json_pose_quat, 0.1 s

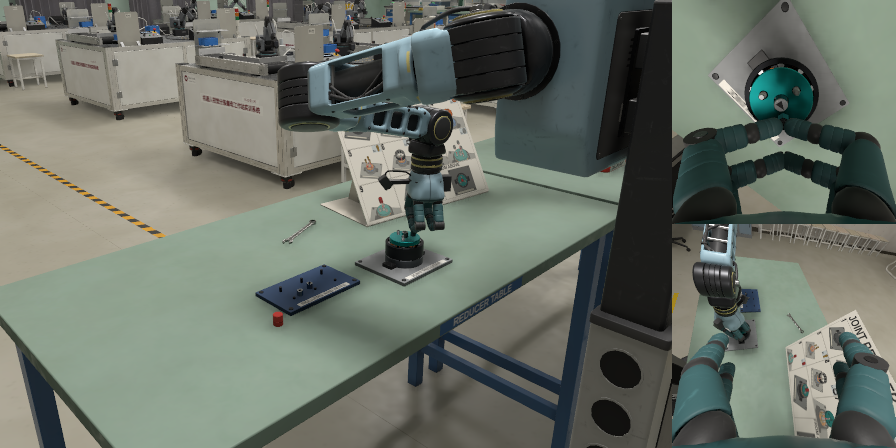R 418 -217 345, 30 76 -57, 95 -22 21, 112, tips 19 -66 131, 19 66 131, -19 66 131, -19 -66 131. L 330 -3 60, 0 1 -100, 78 -63 0, 0, tips 19 8 109, 19 -9 109, -19 -4 107, -19 5 107. Base. Camera -345 885 525, 67 -64 -37, -70 -72 -1
{"right": {"position": [0.418, -0.217, 0.345], "rotation": [0.207, -0.662, -0.590, -0.412], "gripper": 0.112, "thumb": [0.019, -0.066, 0.131], "index": [0.019, 0.066, 0.131], "middle": [-0.019, 0.066, 0.131], "ring": [-0.019, -0.066, 0.131]}, "left": {"position": [0.330, -0.003, 0.060], "rotation": [0.003, -0.902, -0.432, -0.003], "gripper": 0.000, "thumb": [0.019, 0.008, 0.109], "index": [0.019, -0.009, 0.109], "middle": [-0.019, -0.004, 0.107], "ring": [-0.019, 0.005, 0.107]}, "base": [0.000, 0.000, 0.000]}

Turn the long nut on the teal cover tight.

{"right": {"rotation": [0.207, -0.662, -0.591, -0.412]}, "left": {"position": [0.330, -0.004, 0.060], "rotation": [0.003, -0.903, -0.429, -0.003], "thumb": [0.019, 0.008, 0.108], "index": [0.019, -0.008, 0.108], "middle": [-0.019, -0.004, 0.106], "ring": [-0.019, 0.005, 0.106]}}
